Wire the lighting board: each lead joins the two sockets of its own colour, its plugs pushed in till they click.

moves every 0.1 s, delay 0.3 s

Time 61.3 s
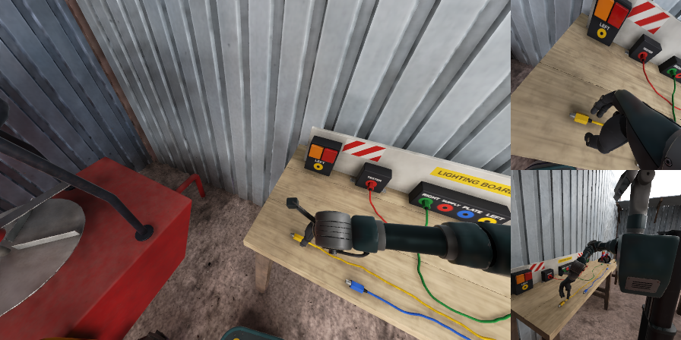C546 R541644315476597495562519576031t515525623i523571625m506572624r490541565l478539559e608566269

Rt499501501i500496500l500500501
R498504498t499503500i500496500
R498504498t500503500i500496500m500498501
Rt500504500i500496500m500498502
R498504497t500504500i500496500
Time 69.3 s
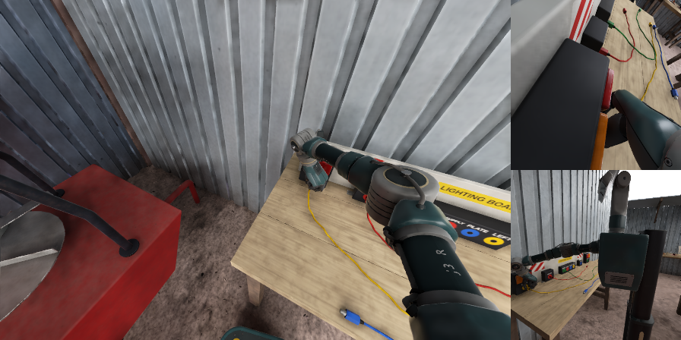C546 R559643372491596526574524437013t512536623i524563626m505563624r490543556l478541551e568570300

R491498483t503518493i498488496m500491497
R490499480501500499500t502514495i498490497m500494498
R489500479503500499500
R488501479504500499500
R488501479505500499500i499491497
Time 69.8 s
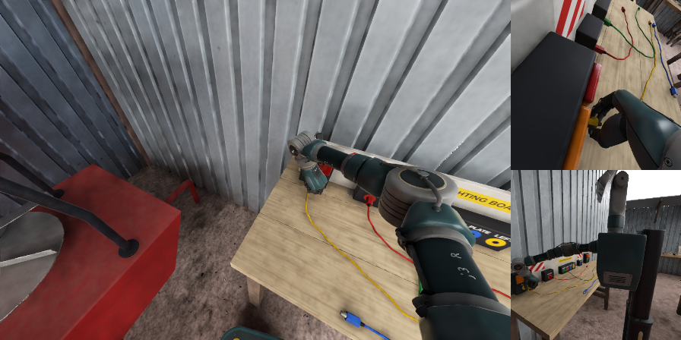C546 R556643365492596528574524437013t513534623i524563626m505562624r490543556l478541551e574569297

R488501479504500498500
R490501481503500498500
R492500485
R496501493
R499501499
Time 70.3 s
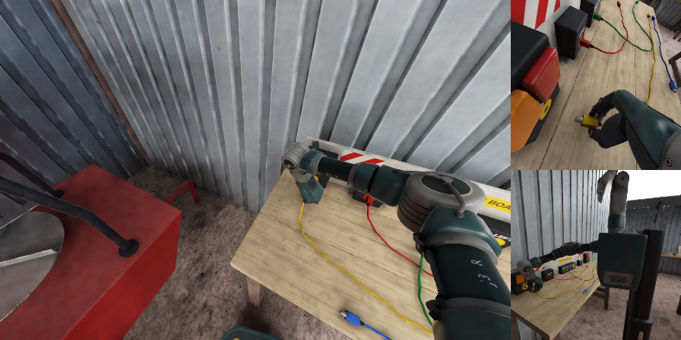C546 R550644356495593535575527440013t513534623i524563626m506562624r490543556l478541551e581569294

hold
R499499500
hold
hold
hold
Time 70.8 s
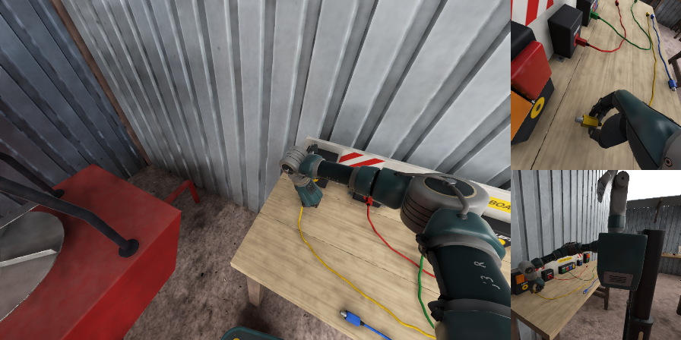C546 R550644355495593535575527440013t513534623i524563626m506562624r490543556l478541551e581569293

R501500503
R503500507
R507500514
R510500519
R511500521501500500500
R510500519
R509500517
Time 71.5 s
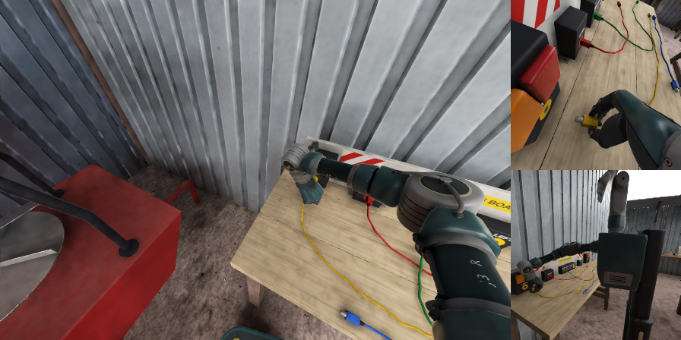C546 R552644359495594535575527439013t513534623i524563626m506562624r490543556l478541551e580569294

R508500515t501516495
R505500512
R504499509
R503499506
R502499505
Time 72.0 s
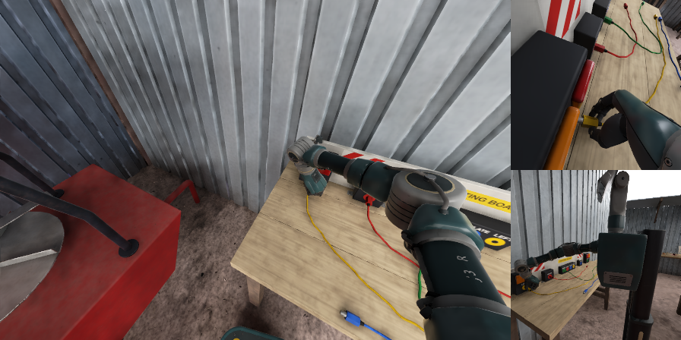C546 R558645369494593535575527440013t512534623i524562625m506563624r490543556l478541551e574570297

R501497505498501501500
R501495507496503502500t505518493m500491497
R500494509495503502500t506520492i498490497m500489496
R500494509496502502500t507521491i498488496m500487495
R501495508498501501500t507520492
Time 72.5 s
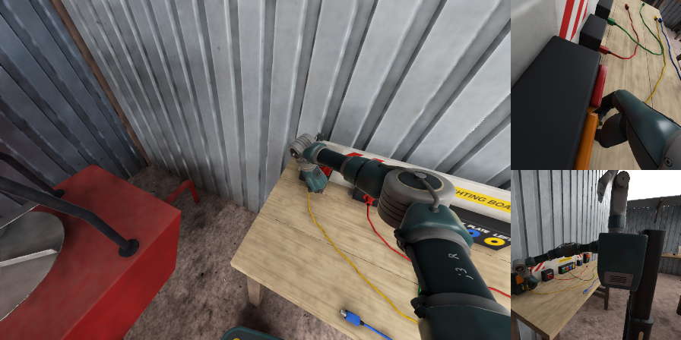C546 R559644371494594533574527438013t510535623i524562625m505564625r490543556l478541551e572570298

Ri498486495m501487495
hold
R503498506502500500500
R502497506
R501497503
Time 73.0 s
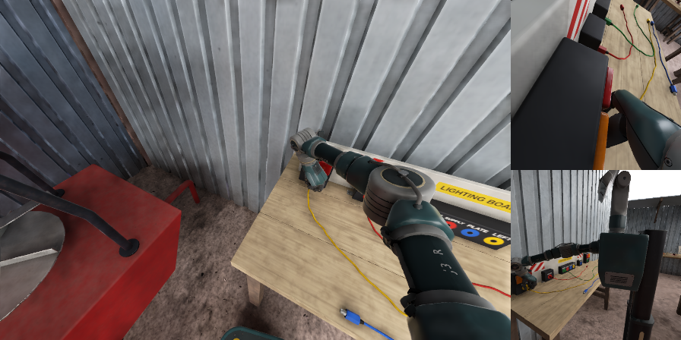C546 R559643373491596526571524434012t510537623i524563626m505565625r490543556l478541551e566571301

R498497499
R496498495
R494498490
R492498483501500499500
R490498479502499499500t504514495i498491497m499493498
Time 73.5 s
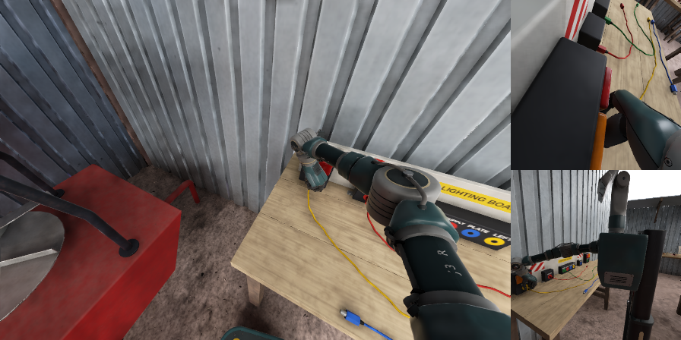C546 R558643371491596528571526434012t512536623i525563625m506564624r490543556l478541551e568570299

R489499478503499498500
R489501478504499498500t503516494
R489501478504498498500t503515495
R489501478504498498500
R490500481
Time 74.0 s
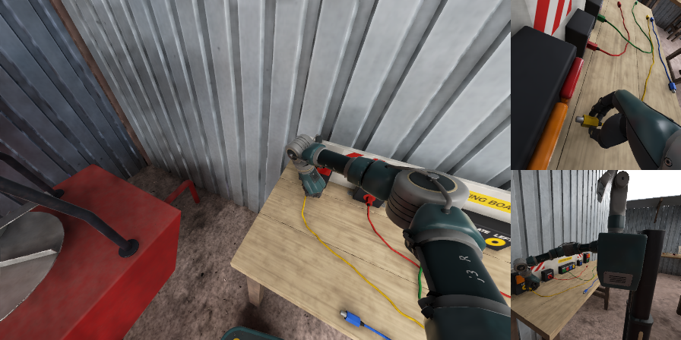C546 R553643362493594532573527437013t513535623i525563625m506563625r490543556l478541551e577569295

R492501485501499499500
hold
R499501499500500500500
Rt502516495i498492498
hold
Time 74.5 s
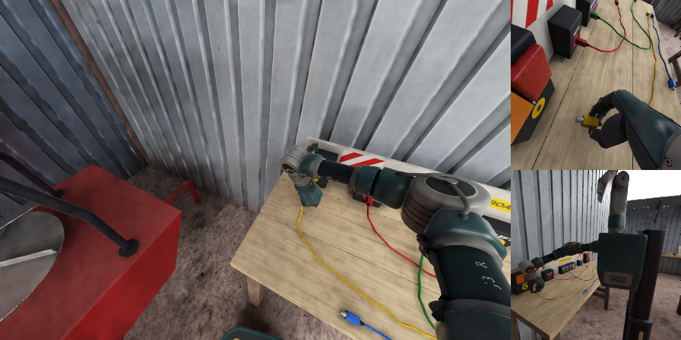C546 R549644354495593536575528440013t512534623i525562625m506563625r490543556l478541551e581569293

hold
hold
hold
R501499503
R503500507
R507500514t501515495
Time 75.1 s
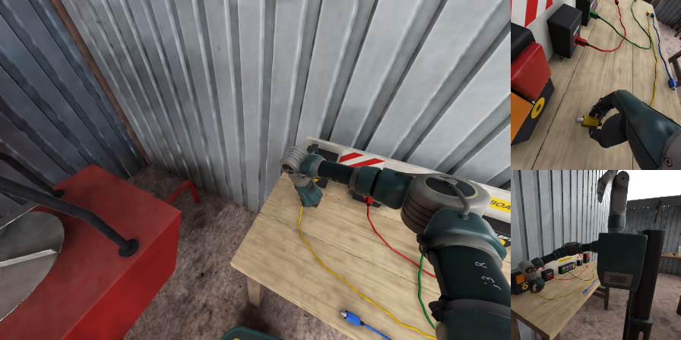C546 R550644355495593536574528439013t512534623i524563626m505563625r490543556l478541551e581569293

R510500519
R512500521
R511500519
R509500516
R507500514
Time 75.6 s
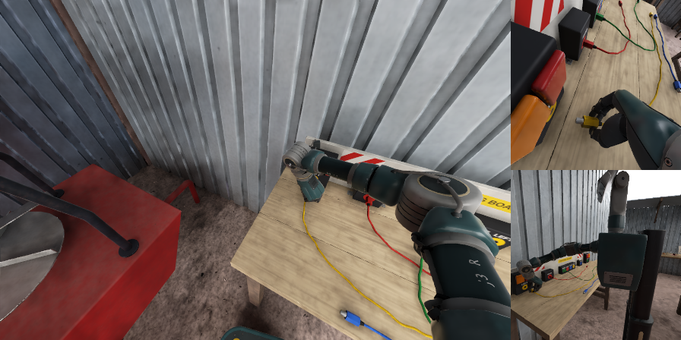C546 R554644362494593535574528439013t511534623i524562626m505563625r490543556l478541551e578569295

R505500511
R504499509
R503499507
R502498506
R501497505498501501500
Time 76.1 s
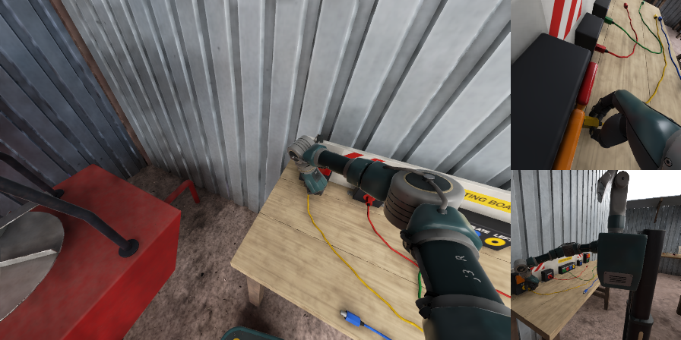C546 R558644369494593535574527439013t511534623i524562625m505563625r490543556l478541551e574570297

R500495506496503502500t503517494
R500494508495503502500t504519493i499491497m501490496
R500494508496503502500t506520492i498490496m501488495
R500495507498502502500i498488496m500486494
R500496506m500484494
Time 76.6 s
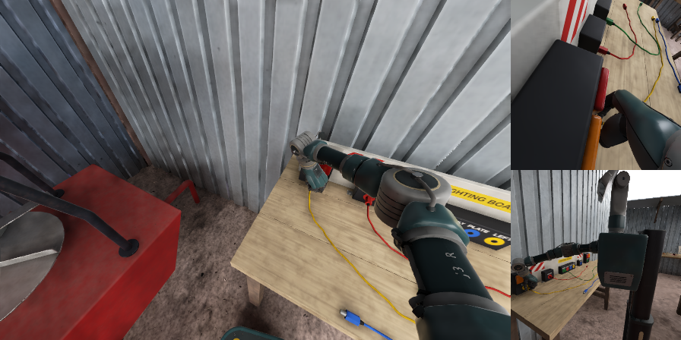C546 R559644372493595530572526435012t508537623i524563626m505566625r490543556l478541551e569570299

Rt507517493i498487496m500485495
hold
R499497505t509518493i497486495
R498497502
R496497498
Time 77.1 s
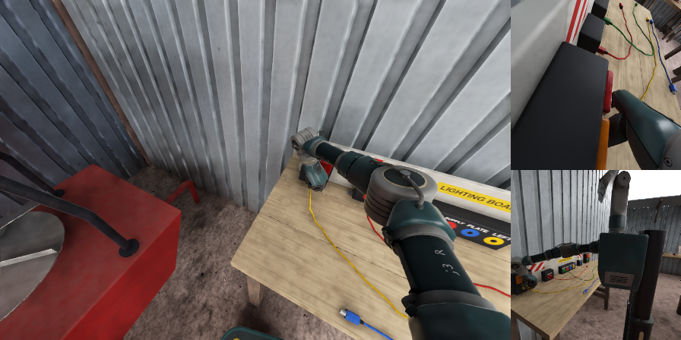C546 R559643373491596527570525433012t508538622i524564626m506567625r490543556l478541551e566571301

R495497494
R494498489t506519492m500488495
R492499483501500499500t504518493i499489497m500491497
R490499479502499499500t503514495i499491498m500494498
R489500478503498499500
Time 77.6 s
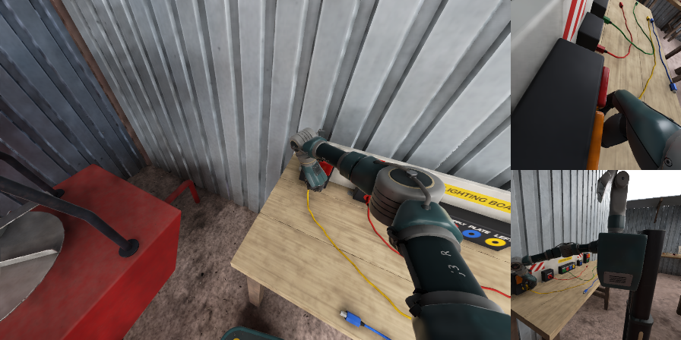C546 R557643370492596528570526434012t512536623i524563625m506564625r490543556l478541551e570570298

R489501477503498498500t503514495
R489501478503498497500
R489501478503498497500
R490501480503498498500
R492501484t502515495
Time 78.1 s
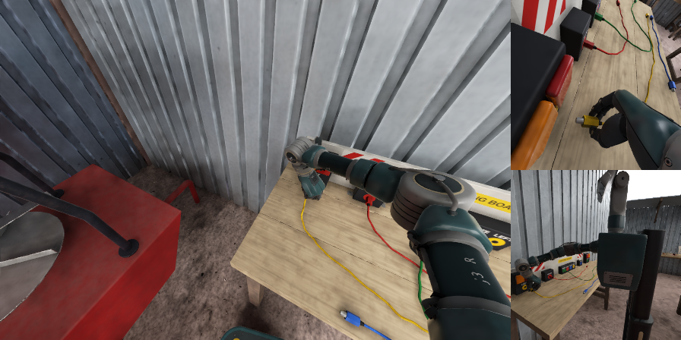C546 R552643360494594533573527437013t511535623i525563626m506564625r490543556l478541551e579569295

hold
R499501499
hold
R499500501
hold
